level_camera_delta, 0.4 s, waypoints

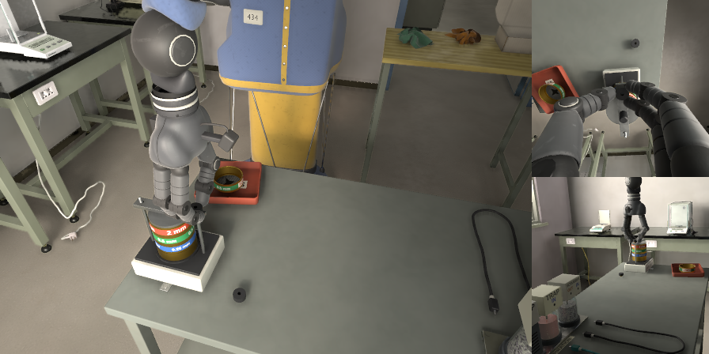R -122 411 435, 0 100 0, -42 0 -91, 13, tips 0 -19 177, 15 18 178, -15 16 178. Base. Camera 580, -1 63 77, 100 1 0

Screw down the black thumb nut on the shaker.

R500498500499485499517t500491499i500511500m500511500 B500500500
